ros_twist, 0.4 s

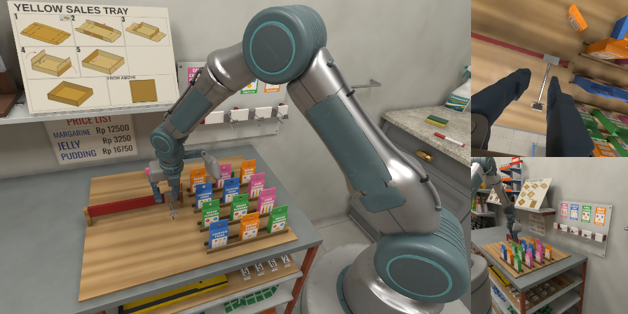R 577 263 914, 17 -3 -98, -16 -99 0, 34. Base. Camera -40 434 1507, 69 -44 -57, -49 -87 7

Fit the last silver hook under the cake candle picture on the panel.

twist: {linear: {x: 0.018, y: 0.002, z: -0.124}, angular: {x: 0.00, y: 0.00, z: 0.00}}
gripper: {position: 0.034}
cmd_vel: {linear: {x: 0.000, y: 0.000}, angular: {z: 0.000}}
